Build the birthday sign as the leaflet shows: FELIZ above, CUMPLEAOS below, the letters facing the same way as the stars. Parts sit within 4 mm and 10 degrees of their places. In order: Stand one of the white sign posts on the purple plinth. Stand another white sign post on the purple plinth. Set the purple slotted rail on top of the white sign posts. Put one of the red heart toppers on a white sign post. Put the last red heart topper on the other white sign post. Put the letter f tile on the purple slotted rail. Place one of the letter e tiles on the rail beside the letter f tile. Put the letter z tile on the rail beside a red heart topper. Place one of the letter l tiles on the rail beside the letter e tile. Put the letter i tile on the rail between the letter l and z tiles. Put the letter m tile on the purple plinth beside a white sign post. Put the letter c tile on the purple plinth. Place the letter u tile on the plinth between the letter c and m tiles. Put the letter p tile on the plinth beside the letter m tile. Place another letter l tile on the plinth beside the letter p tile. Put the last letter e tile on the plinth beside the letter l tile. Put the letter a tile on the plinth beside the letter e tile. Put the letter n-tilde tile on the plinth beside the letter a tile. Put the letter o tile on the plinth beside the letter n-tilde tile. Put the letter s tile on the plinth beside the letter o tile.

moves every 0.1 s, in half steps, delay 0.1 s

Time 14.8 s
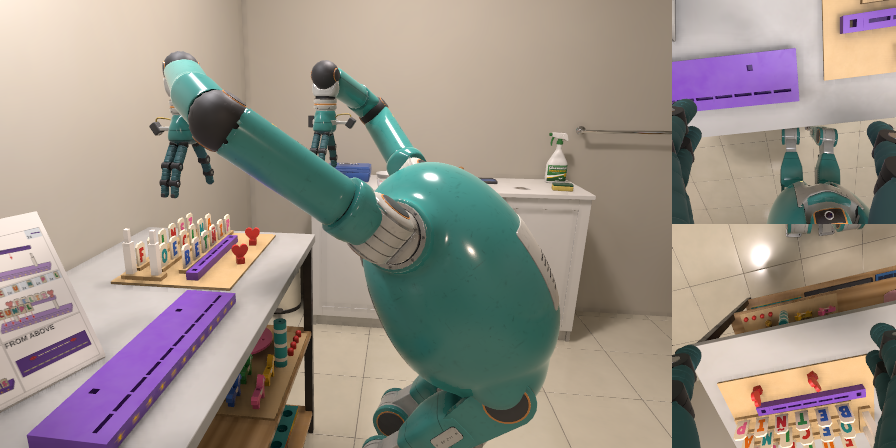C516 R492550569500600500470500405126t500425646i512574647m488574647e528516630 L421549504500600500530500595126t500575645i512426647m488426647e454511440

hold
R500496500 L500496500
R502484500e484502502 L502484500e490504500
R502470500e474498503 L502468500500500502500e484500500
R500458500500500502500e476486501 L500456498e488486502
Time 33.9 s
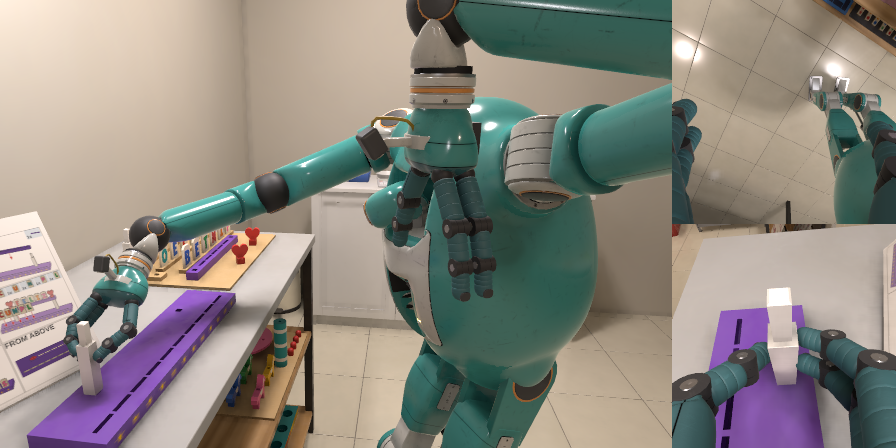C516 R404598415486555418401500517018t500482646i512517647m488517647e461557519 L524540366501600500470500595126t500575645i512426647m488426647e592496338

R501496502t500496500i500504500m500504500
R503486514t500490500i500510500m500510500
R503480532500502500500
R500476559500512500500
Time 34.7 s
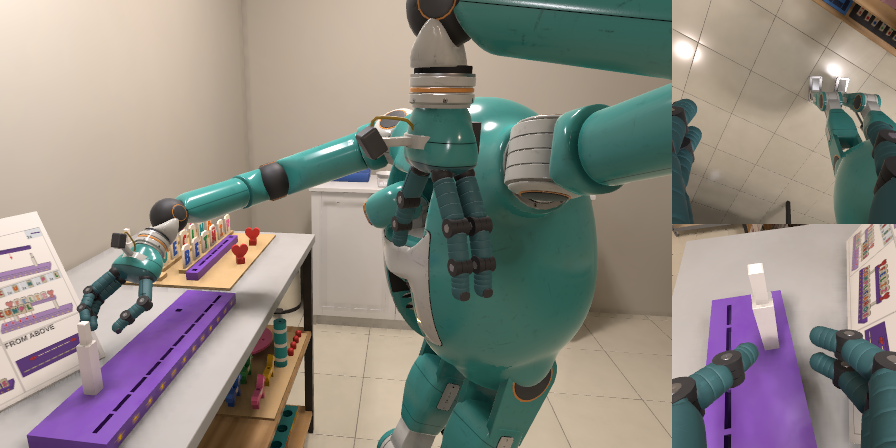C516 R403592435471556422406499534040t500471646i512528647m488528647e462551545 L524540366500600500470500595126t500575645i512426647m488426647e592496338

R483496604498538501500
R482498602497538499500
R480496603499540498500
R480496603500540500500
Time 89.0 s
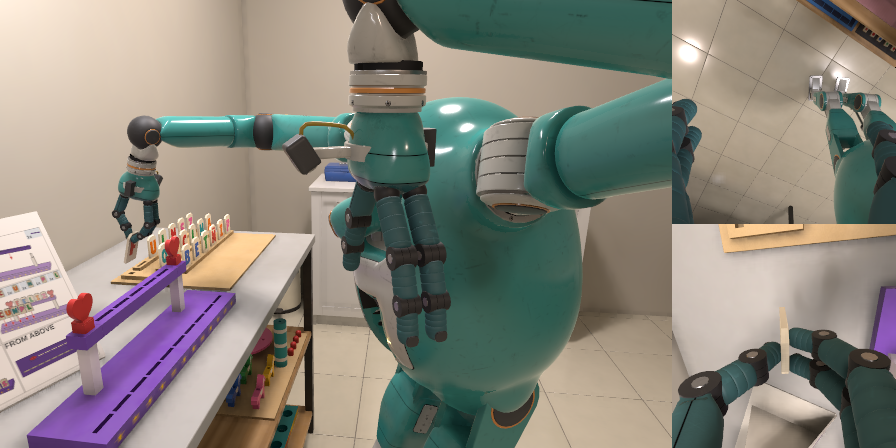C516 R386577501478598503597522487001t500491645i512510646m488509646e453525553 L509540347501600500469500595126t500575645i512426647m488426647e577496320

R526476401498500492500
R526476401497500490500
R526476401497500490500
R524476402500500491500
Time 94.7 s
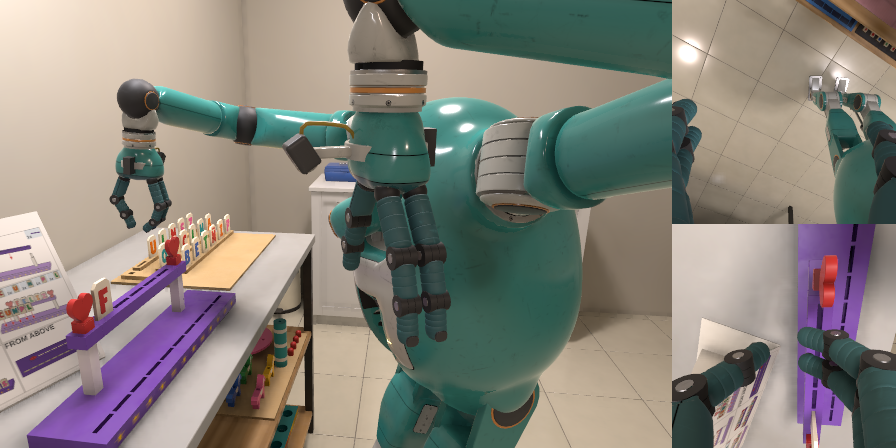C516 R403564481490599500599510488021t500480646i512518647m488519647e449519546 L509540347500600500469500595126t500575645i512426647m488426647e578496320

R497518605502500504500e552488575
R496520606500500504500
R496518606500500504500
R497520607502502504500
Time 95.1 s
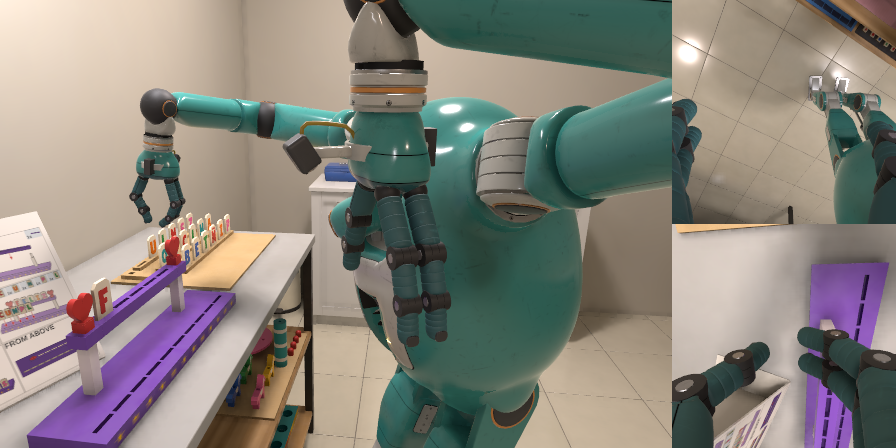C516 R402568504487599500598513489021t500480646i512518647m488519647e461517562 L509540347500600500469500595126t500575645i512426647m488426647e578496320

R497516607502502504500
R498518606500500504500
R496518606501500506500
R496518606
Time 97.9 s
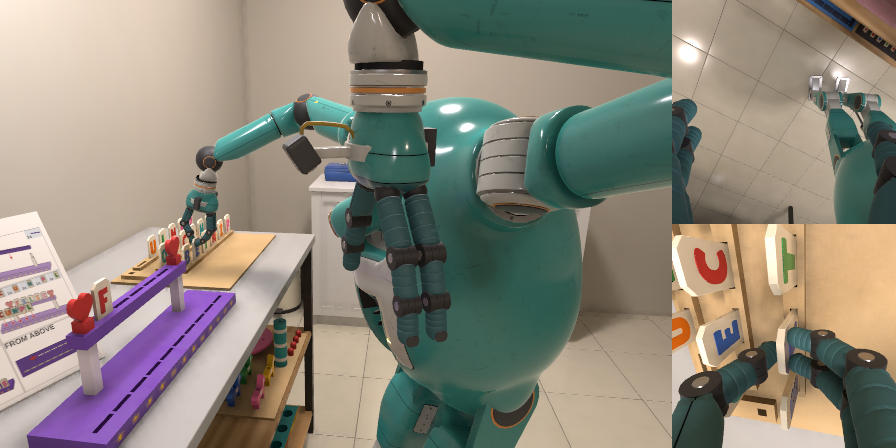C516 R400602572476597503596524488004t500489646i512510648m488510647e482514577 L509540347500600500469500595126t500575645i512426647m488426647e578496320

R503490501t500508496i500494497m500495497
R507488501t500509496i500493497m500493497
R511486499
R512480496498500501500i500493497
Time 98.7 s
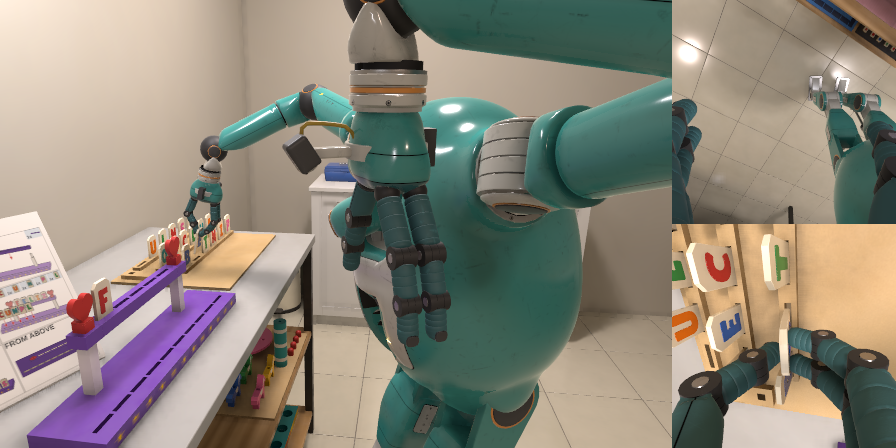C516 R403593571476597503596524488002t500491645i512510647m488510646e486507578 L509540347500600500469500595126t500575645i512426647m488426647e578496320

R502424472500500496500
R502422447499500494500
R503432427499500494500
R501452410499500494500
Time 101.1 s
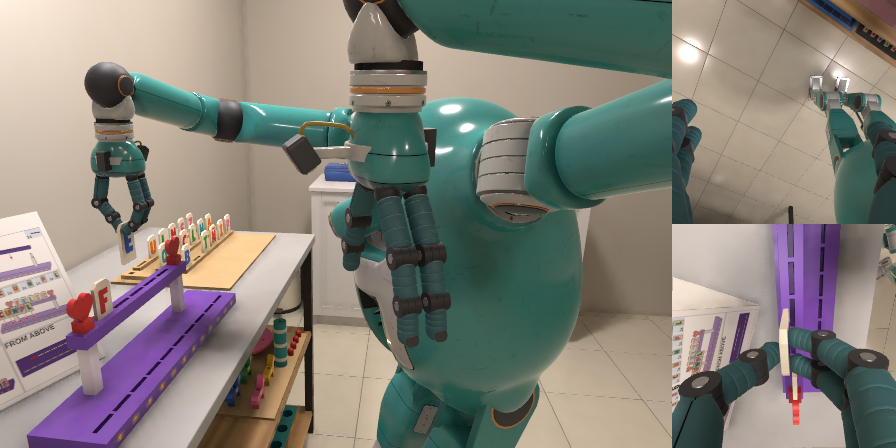C516 R407557445498600500599502486002t500491645i512510647m488510646e438516511 L509540347501600500469500595126t500575645i512426647m488426647e577496320

R502554447498500496500
R502556477
R499542494
R498522501
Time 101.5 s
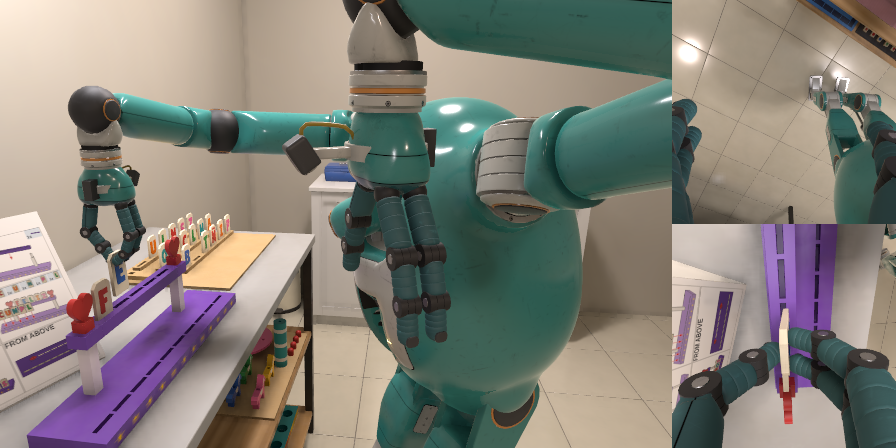C516 R407568438500600500599500486002t500491645i512510647m488510646e438522505 L509540347500600500469500595126t500575645i512426647m488426647e577496320

hold
hold
hold
R498504501502502499500
R496508500502504499500
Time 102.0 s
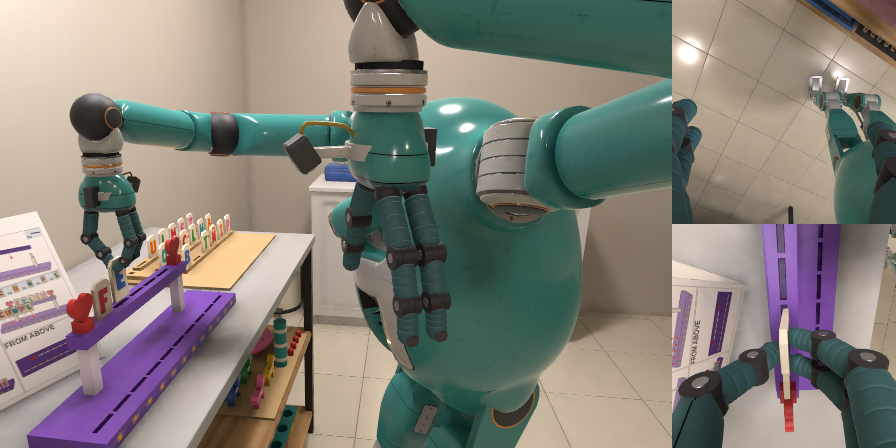C516 R407569438500600500599500486002t500491645i512510647m488510646e438522505 L509540347500600500469500595126t500575645i512426647m488426647e578496320

R496508500
R498508501
R500508500
R500508500501500502500
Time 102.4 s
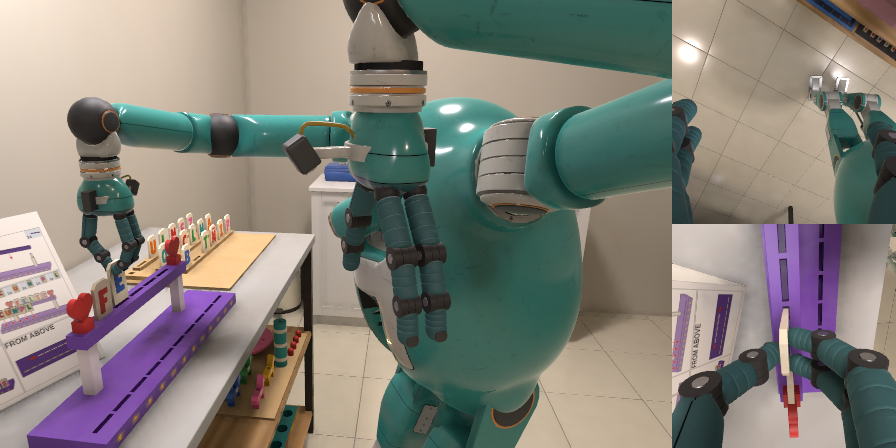C516 R406571438500600500599500485002t500491645i512510647m488510646e438523505 L509540347500600500469500595126t500575645i512426647m488426647e577496320

R502510499502500504500
R504512498500500504500
R504514500500500504500
R503512501500500504500
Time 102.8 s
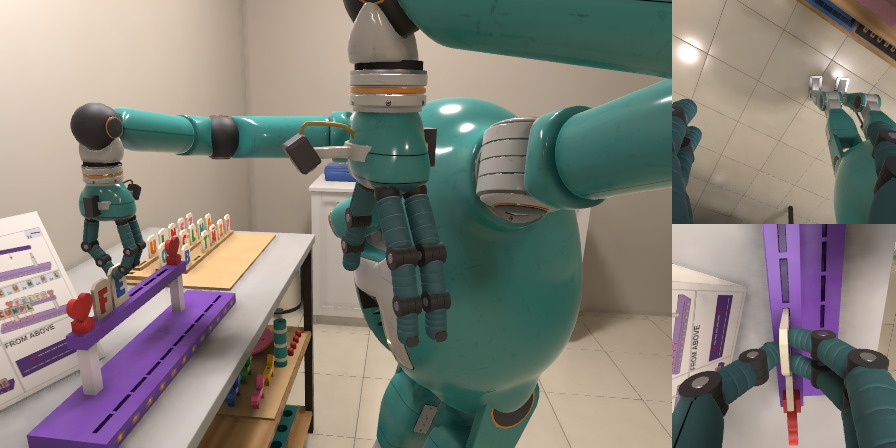C516 R407573438498600501599503485002t500491645i512510646m488510646e438524505 L509540347500600500469500595126t500575645i512426647m488426647e577496320

hold
R500502500
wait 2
R500500500t500505498i500494498m500495498
Rt500502499i500498499m500498499
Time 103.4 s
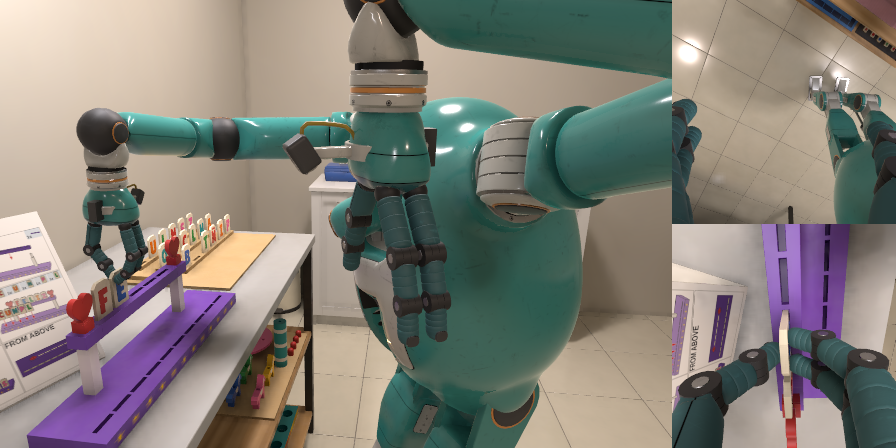C516 R407574438496600501599504485003t500490645i512510647m488511646e438525506 L509540347500600500469500595126t500575645i512426647m488426647e577496320

Rt500499500i500501500m500501500
R500498500t500498500i500502500m500502500
Rt500497500i500503500m500503500
R500496500t500496500i500504500m500504500
R500482500t500492500i500507500m500507500
R499466503t500493500i500506500
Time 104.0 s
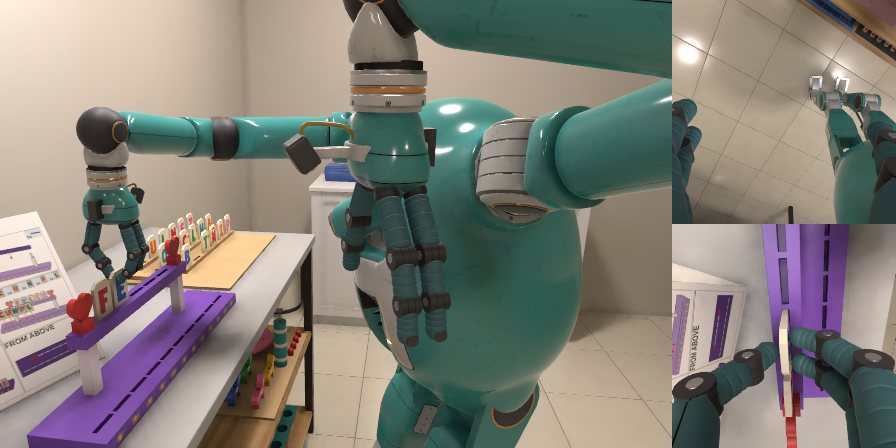C516 R407573438496600501599504485013t500485645i512515647m488515646e438524506 L509540347500600500469500595126t500575645i512426647m488426647e577496320

R500450513501502502500t500495500e502466508
R501442529
R501452558501504502500i500501500
R502476587501504502500
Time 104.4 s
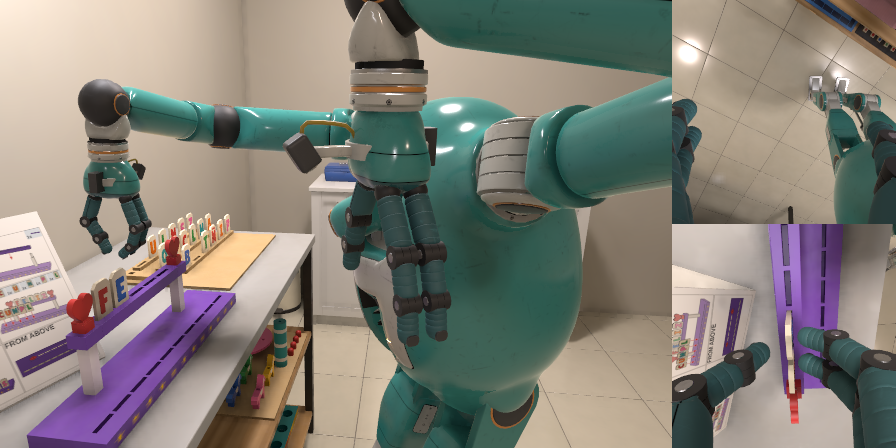C516 R407562445495600501598506483021t500480645i512519647m488519646e438518512 L509540347500600500469500595126t500575645i512426647m488426647e578496320

R502492600502504504500
R501500603502504504500
R500504601501504502500
R502504600501504502500
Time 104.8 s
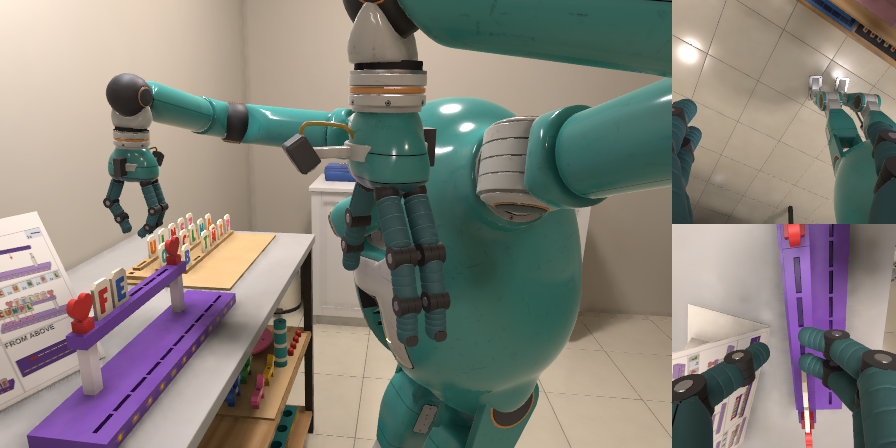C516 R407561467492600502598508480022t500480645i512519647m488519646e442518532 L509540347500600500469500595126t500575645i512426647m488426647e578496320

R502506600502504504500e538490586
R502506600502504504500e543486584
R502506600501504502500e547488579
R500506601501504502500e552488575
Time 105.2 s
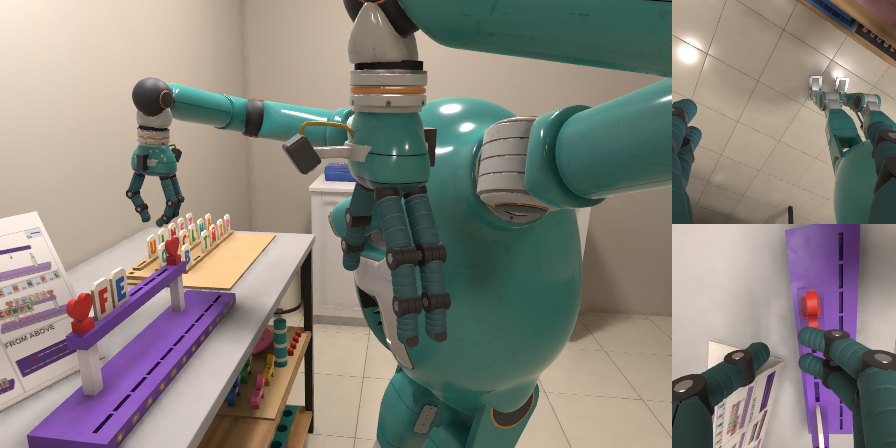C516 R408562491490599503597511477022t500480645i512519647m488519646e452516550 L509540347500600500469500595126t500575645i512426647m488426647e578496320

R500504601502504504500
R501504598502504504500
R503506589499504503500
R502504578499504503500
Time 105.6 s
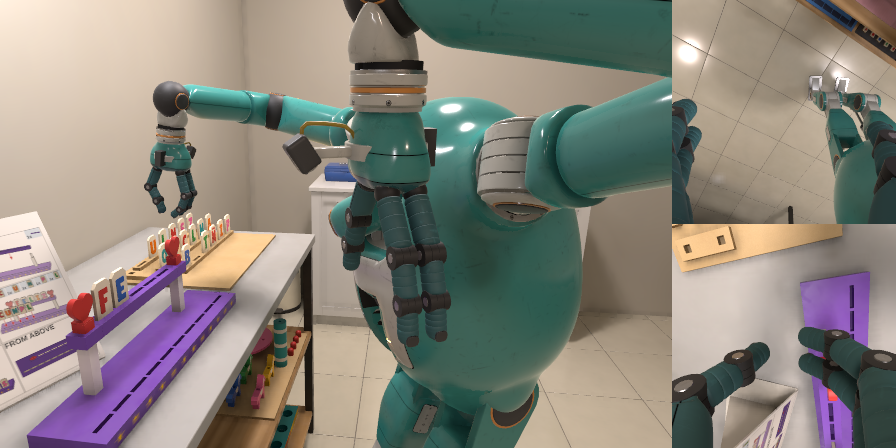C516 R408564512487599503596513474022t500480645i512519647m488519646e464512564 L509540347500600500469500595126t500575645i512426647m488426647e578496320

R501502558
R499502538501502502500
R500502518
R501500506
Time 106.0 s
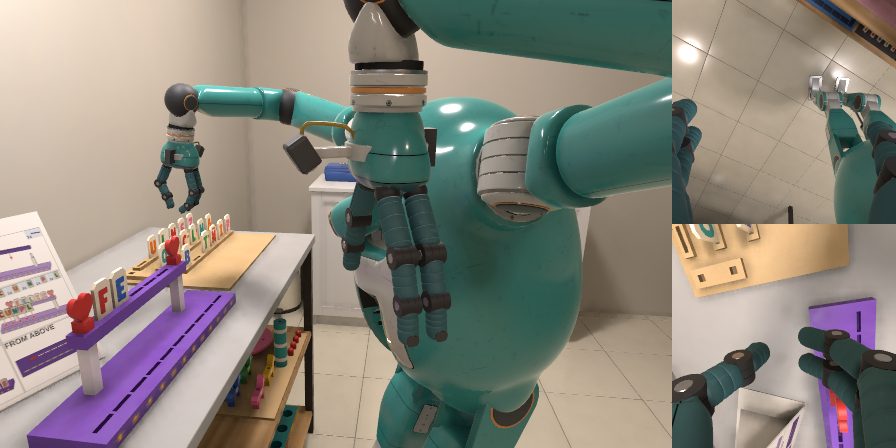C516 R408564519486599504595514473022t500480645i512519647m488519646e470510569 L509540347500600500469500595126t500575645i512426647m488426647e578496320

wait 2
B499499501
B498496502
B496492504
B493487507
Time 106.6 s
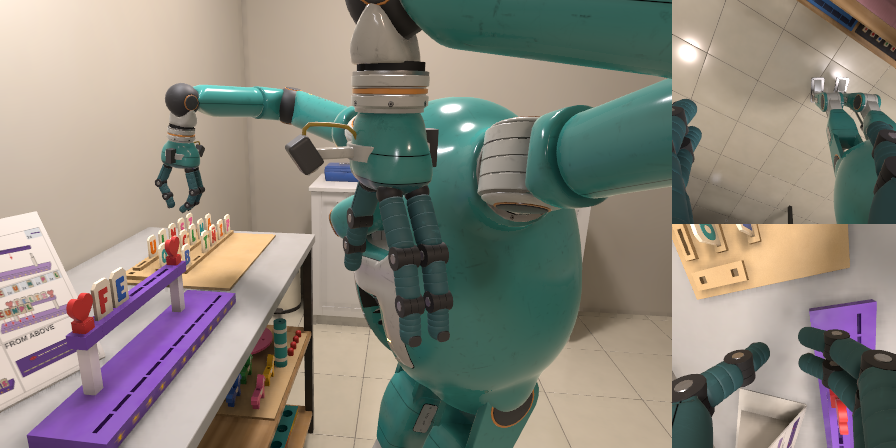C516 R408564519486599504595515473022t500480645i512519647m488519646e469510570 L510540348500600500468500595126t500575645i512426647m488426647e579496322

B491483510
B489479511
B487476513
B486473515
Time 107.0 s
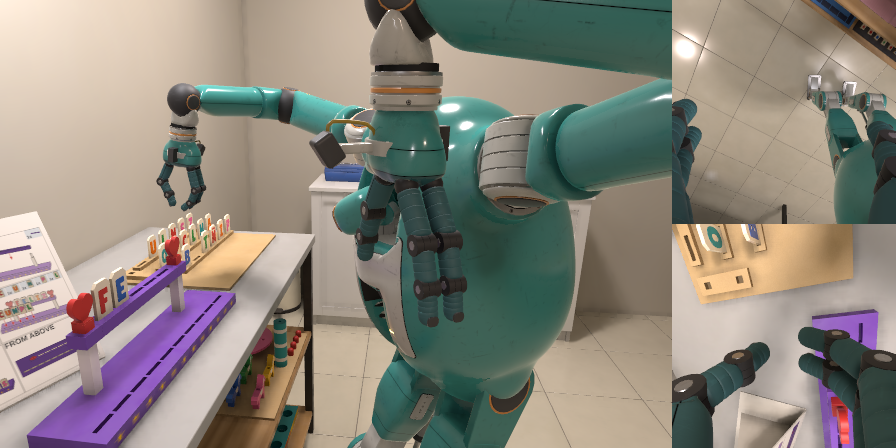C516 R407564525486599504596514476022t500480645i512519647m488519646e467510577 L515540357500600500465500594126t500575645i512426647m488426647e585496333

B484469517
B483467518
B482465520
B481463521
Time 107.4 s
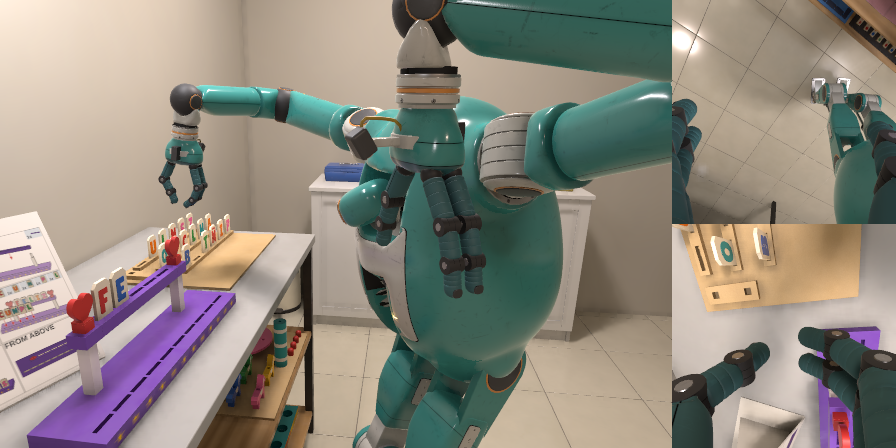C516 R406564533486599503597514482022t500480645i512519647m488519646e462510588 L523540371500600500460500592126t500575645i512426647m488426647e593496351

B480462521
B480462521
B481462521
B481462521
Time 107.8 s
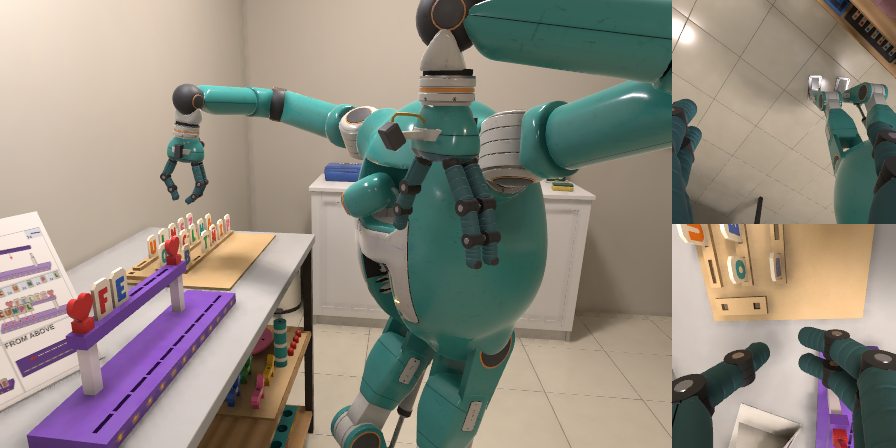C516 R404564542486599502598514488022t500480645i512519647m488519646e456510601 L531540389500600500454500589126t500575645i512426647m488426647e602496373

B481463520
B482465519
R500500500 B482466519
B483468518
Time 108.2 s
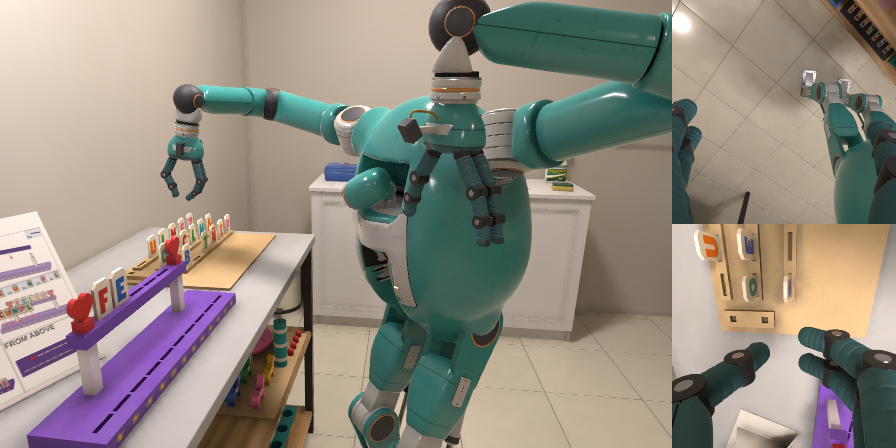C516 R401564551486599501599514494022t500480645i512519647m488519646e450510613 L537540405500600500449500586126t500575645i512426647m488426647e609496394

B485472516
B487475514
B489479512
B491482510
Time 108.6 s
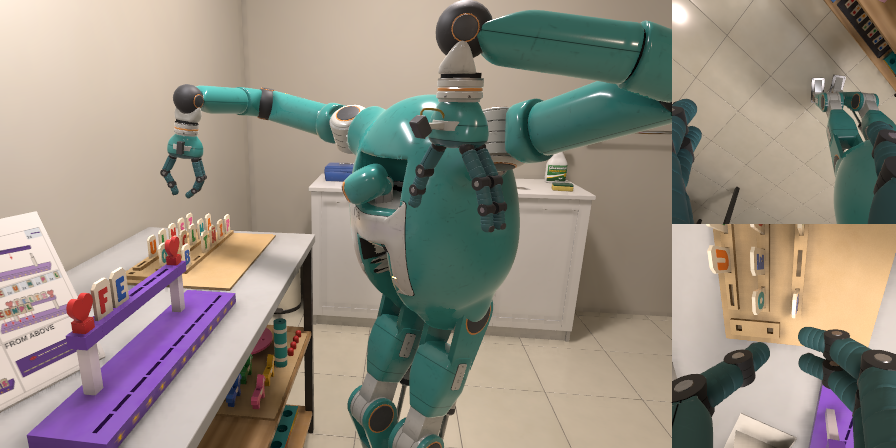C516 R398564557486599500599514498022t500480645i512519647m488519646e445510621 L541540418500600500445500583126t500575645i512426647m488426647e614496409

B493486507
B495490505
B497495503
hold
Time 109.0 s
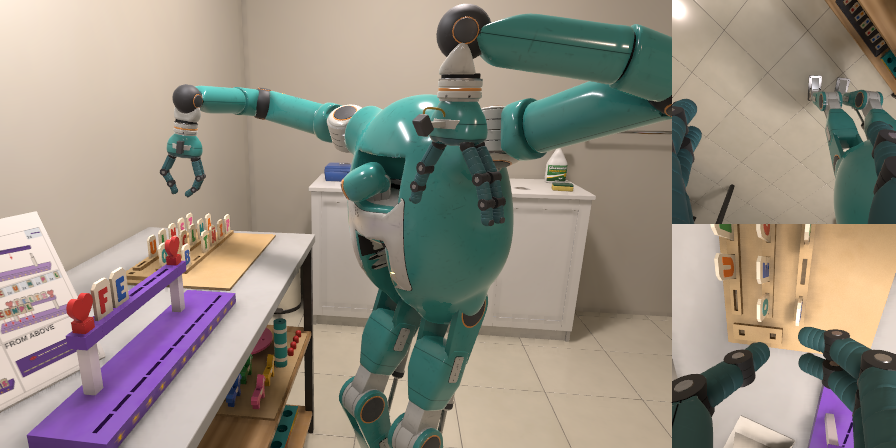C516 R397564560486599500599514500022t500480645i512519647m488519646e443510625 L542540423500600500444500583126t500575645i512426647m488426647e615496415

hold
hold
hold
hold
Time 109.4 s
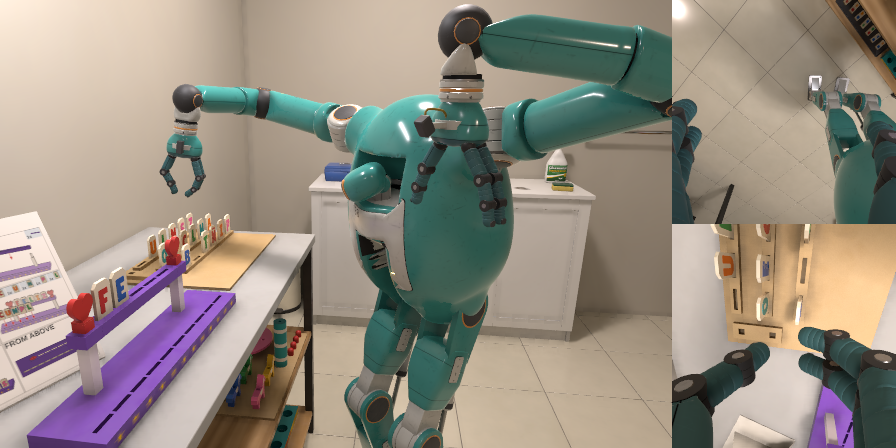C516 R397564560486599500599514500022t500480645i512519647m488519646e443510624 L542540422500600500444500583126t500575645i512426647m488426647e615496415

R495506517
R491512536500502502500
R483520560
R479526578500504502500
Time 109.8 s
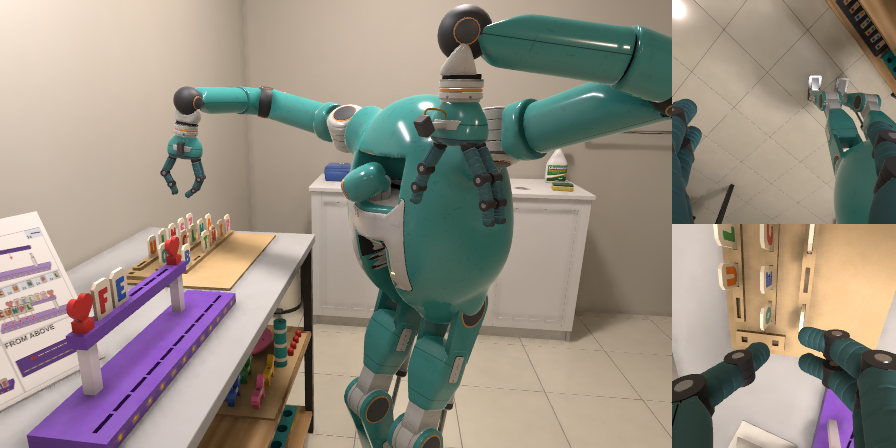C516 R395566567485599500599515499022t500480645i512519647m488519646e446508629 L542540422500600500444500583126t500575645i512426647m488426647e615496415

R473528591501504504500
R472530597499504504500
R473532601499504504500
R473534601501504504500
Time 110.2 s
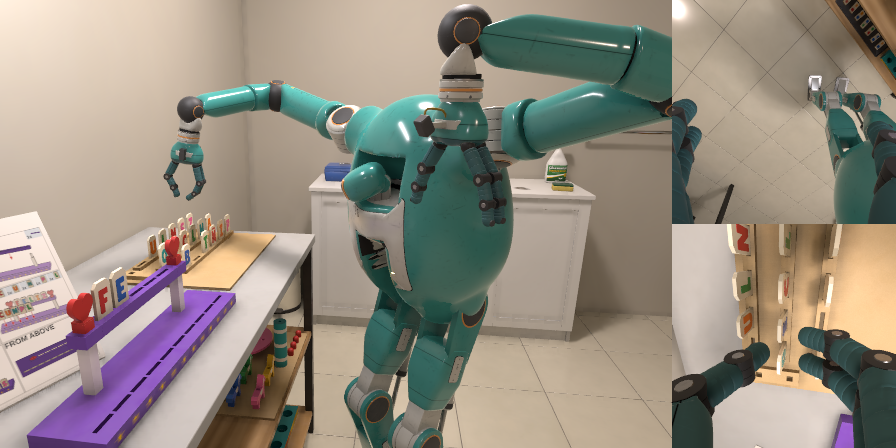C516 R389573588482598500598518496022t500480645i512519647m488519646e455503636 L542540422500600500444500583126t500575645i512426647m488426647e615496415

R471532601501504504500
R471532600501504504500
R473534599501504504500
R473534601501504504500
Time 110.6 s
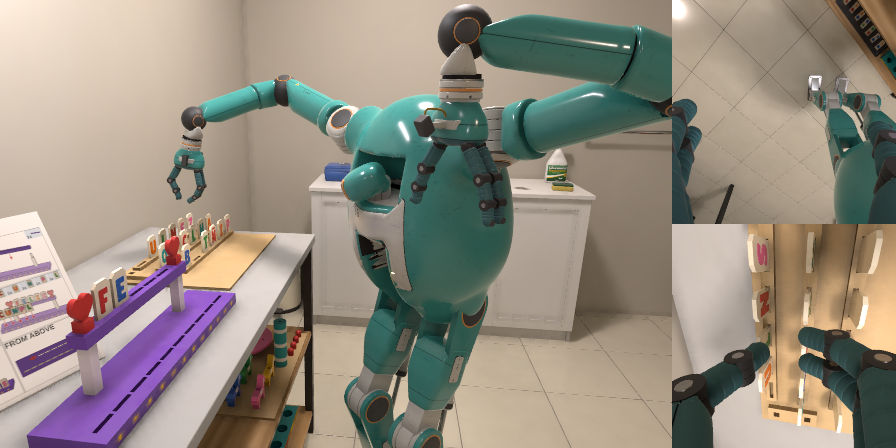C516 R383580610480598501598520493022t500480645i512519647m488519646e460500639 L542540422500600500444500583126t500575645i512426647m488426647e615496415

R473534601501504504500
R473534599501504504500
R473540593501504504500
R475546582501504504500
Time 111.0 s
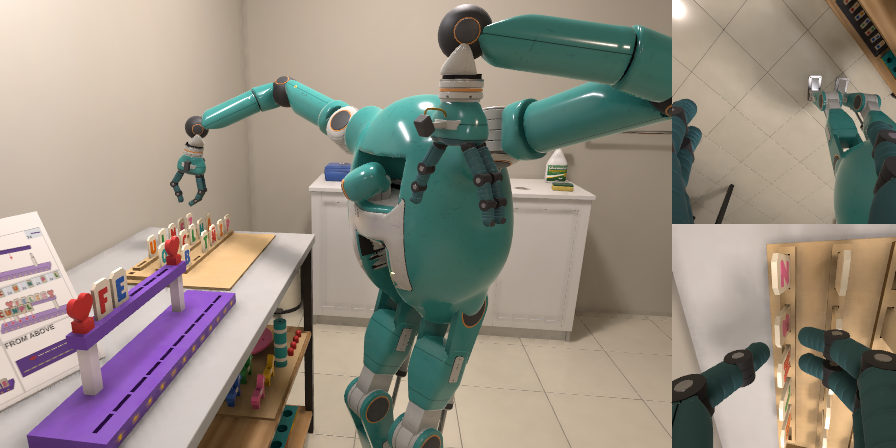C516 R377588631478597502597523490022t500480645i512519647m488519646e459503639 L542540422500600500444500583126t500575645i512426647m488426647e615496415

R485550558501504504500
R492552530
R496546511
R498538502
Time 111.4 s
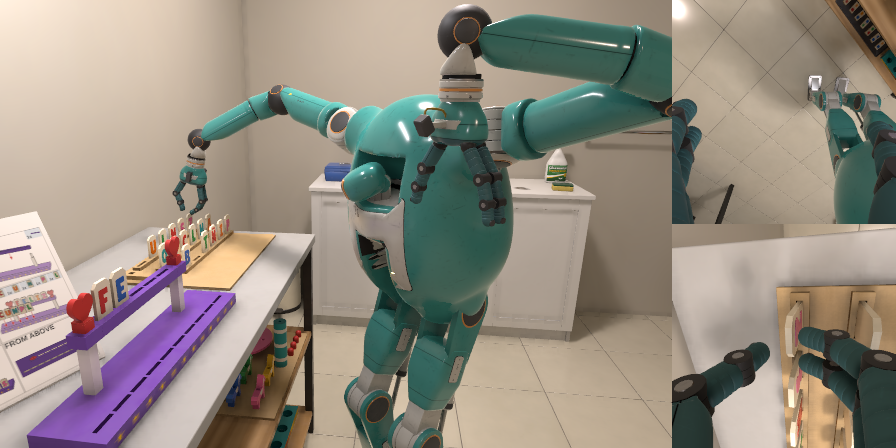C516 R375599640476597503596524488022t500480645i512519647m488519646e456509638 L542540422500600500444500583126t500575645i512426647m488426647e615496415

R500522500
hold
hold
hold
hold
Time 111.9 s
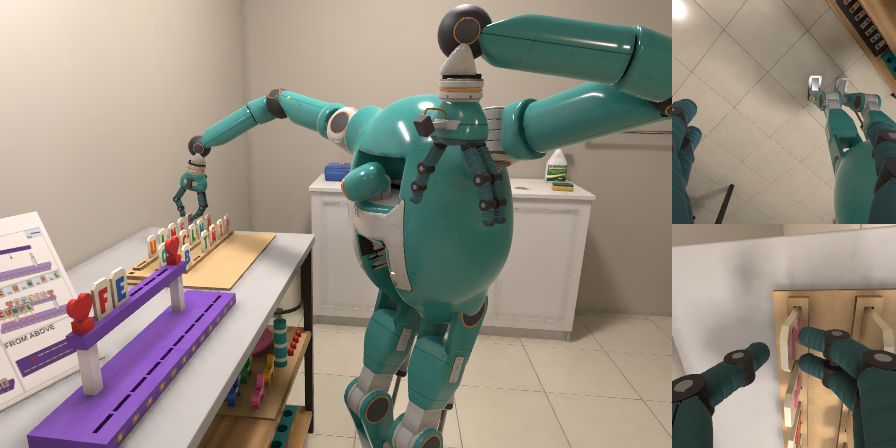C516 R375602640476597503596524488022t500480645i512519647m488519646e455510638 L542540422500600500444500583126t500575645i512426647m488426647e615496415

R502502502500502500500t500504500i500495500m500496500
R505504503
R505504503t500504500i500495500m500496500
Rt500504500i500495500m500496500
Rt500504500i500495500m500496500
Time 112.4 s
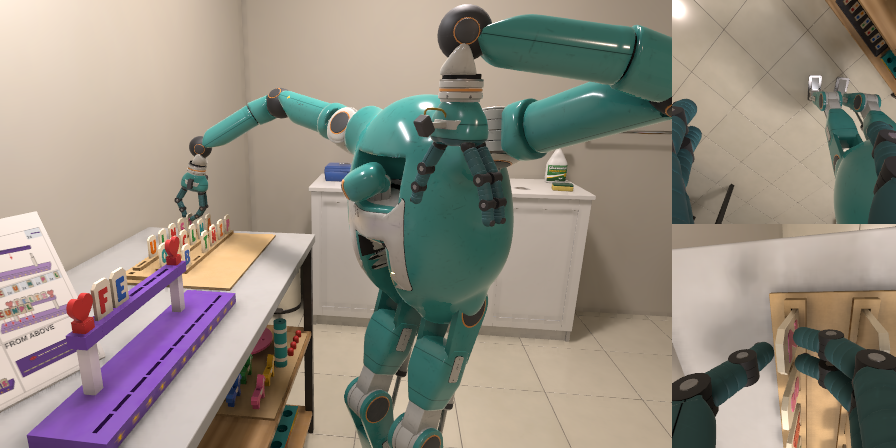C516 R376602640476597503596524488013t500484645i512514647m488515646e455510638 L542540422500600500444500583126t500575645i512426647m488426647e615496415

Rt500504500i500495500m500496500
Rt500504500i500495500m500495500
Rt500504500i500495500m500495500
R502496500t500499500i500499500m500495500
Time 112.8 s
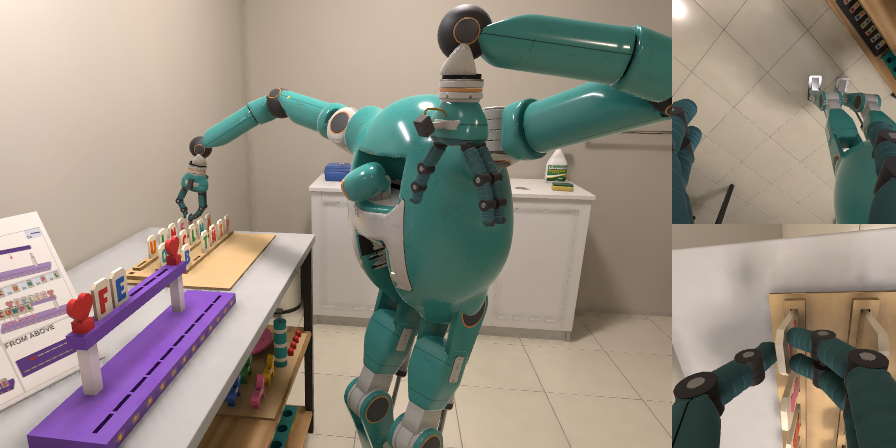C516 R376602640476597503596524488005t500488646i512509647m488511647e455510638 L542540422500600500444500583126t500575645i512426647m488426647e615496415

R504490499t500503498i500497498m500499499
R508486498t500507497i500495497m500497498
R512486498t500510496i500493497m500496498
R512482498m500495498
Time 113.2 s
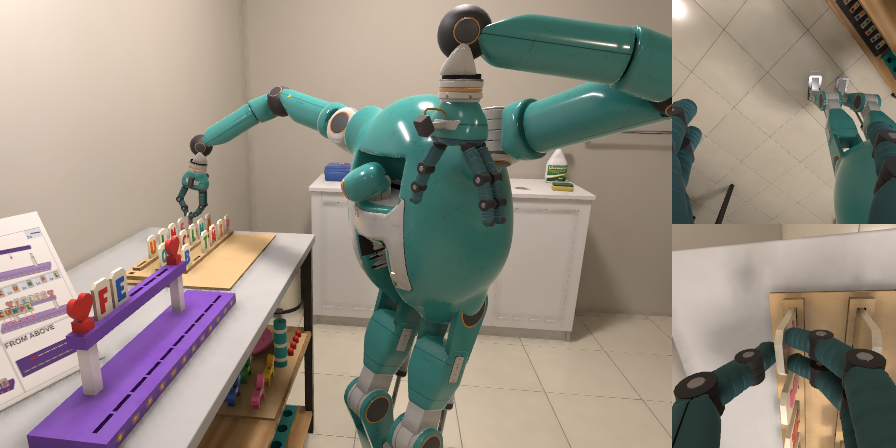C516 R377600640476597503596524488003t500489645i512508646m488510647e457507639 L542540422500600500444500583126t500575645i512426647m488426647e615496415

R512476498m500494497
R508468498i500493497
R504458497500500498500
R504438489
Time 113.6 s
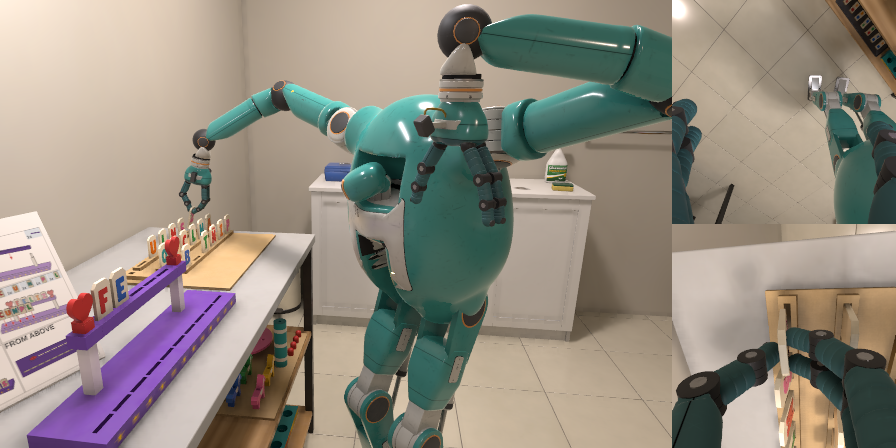C516 R379594640476597503596524487002t500490645i512509647m488510646e460503640 L542540422500600500444500583126t500575645i512426647m488426647e615496415

R506422476499500496500
R509420453
R513428432499500496500
R516442415499500496500
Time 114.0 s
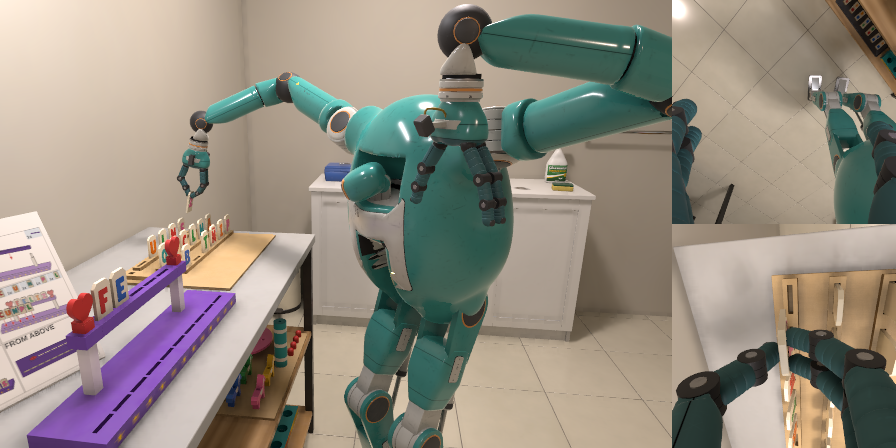C516 R381578632478597503597522487002t500490645i512508647m488510646e464496640 L542540422500600500444500583126t500575645i512426647m488426647e615496415

R518458407499500496500
R519470400499500496500
R521474398499500494500
R520474396
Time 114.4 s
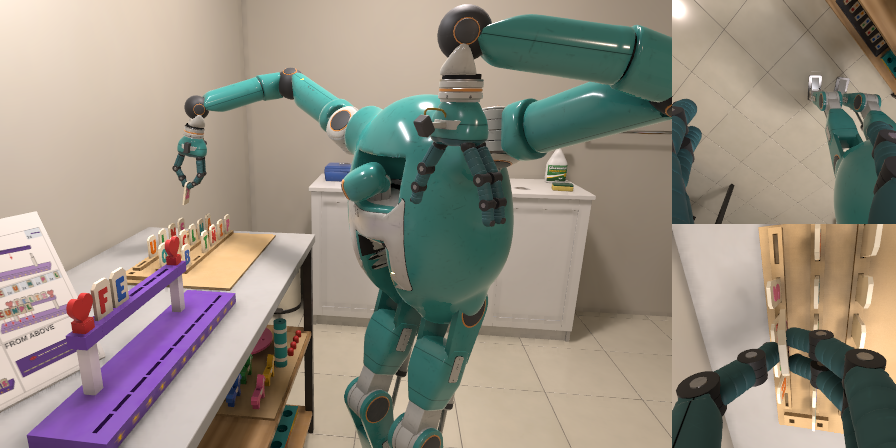C516 R385570611481598503597520487002t500490645i512508647m488510646e462496639 L542540422500600500444500583126t500575645i512426647m488426647e615496415

R518474397499500496500
R519474398499502496500
R521474398499502496500e456530474
R521474398499500496500e453530466
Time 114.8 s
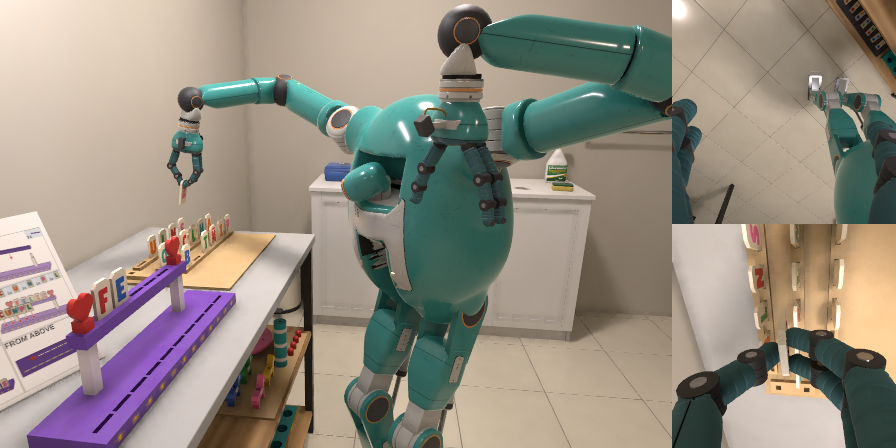C516 R389564589483599502598517486002t500490645i512508647m488510646e454503635 L542540422500600500444500583126t500575645i512426647m488426647e615496415

R518472397499498496500
R521478398499500494500
R520472396
R521474398499500496500
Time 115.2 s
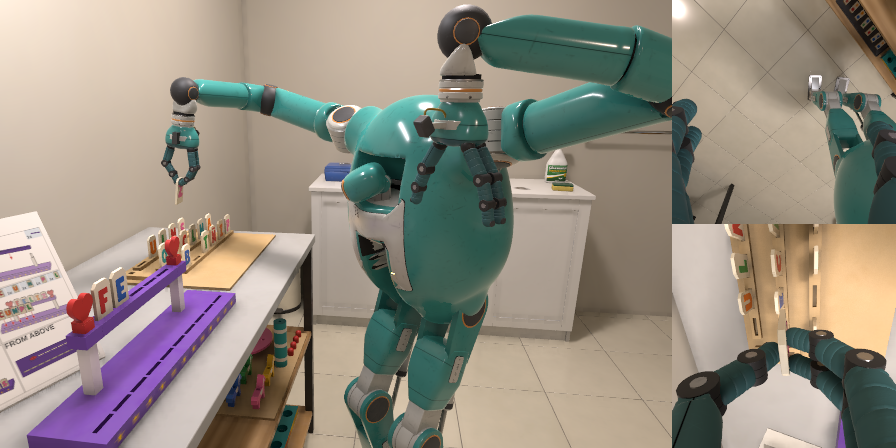C516 R393558567486599502598514486002t500490645i512508647m488510646e443510625 L542540422500600500444500583126t500575645i512426647m488426647e615496415

R521476398499500494500
R521476398
R519474398499500496500e461504414
R518474397499500496500e469486412
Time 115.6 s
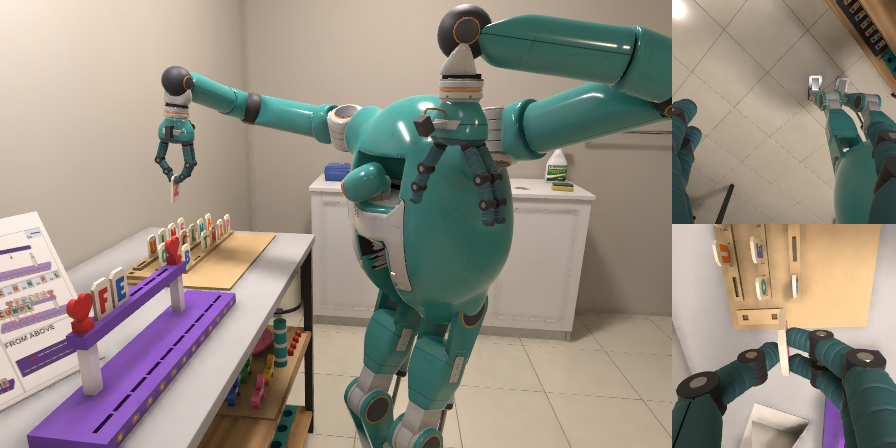C516 R398552544489599501598511486002t500490645i512508647m488510646e433514607 L542540422500600500444500583126t500575645i512426647m488426647e615496415

R520474396499500496500e477472413
R522474396499500496500e483468412
R521472398e491464412
R521474398499500496500e496470407
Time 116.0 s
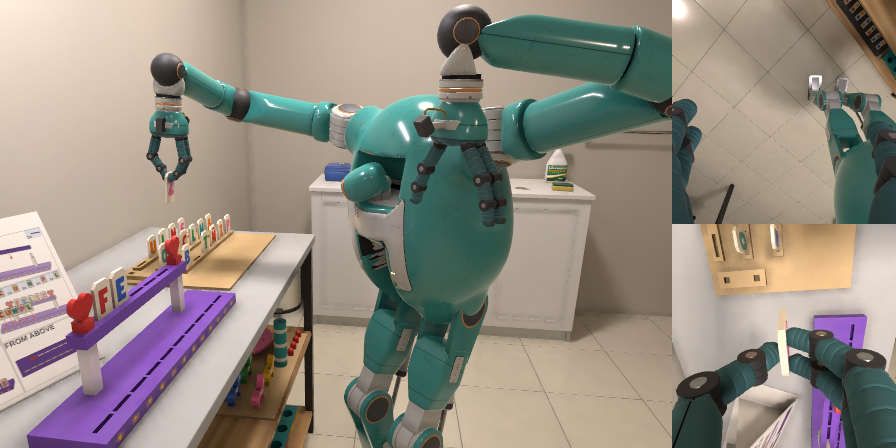C516 R402546522492600501599508486002t500490645i512508647m488510646e429507587 L542540422500600500444500583126t500575645i512426647m488426647e615496415

R521472398e502470406
R520476396499500496500e509470402
R520474396497500496500e515476401
R520476396497500496500e523484398
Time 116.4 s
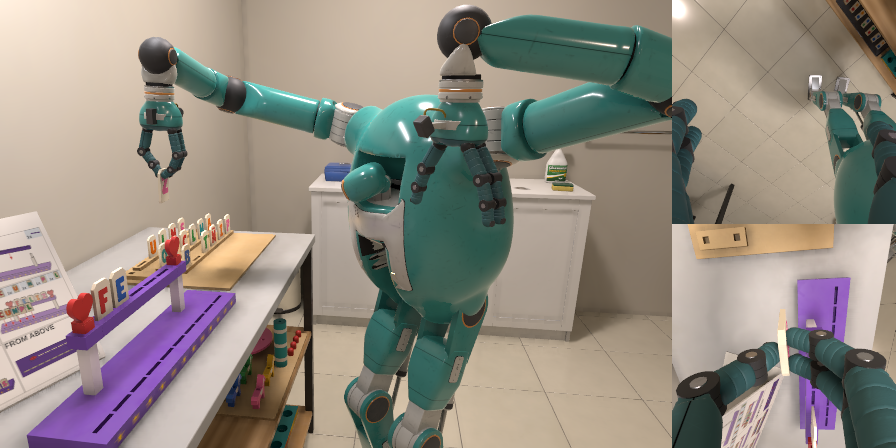C516 R407541500495600501599505486002t500490645i512508647m488510646e431501566 L542540422500600500444500583126t500575645i512426647m488426647e615496415

R521490400e527494397
R520516406500500498500e527506407
R516548417499500496500e524522424
R510578445
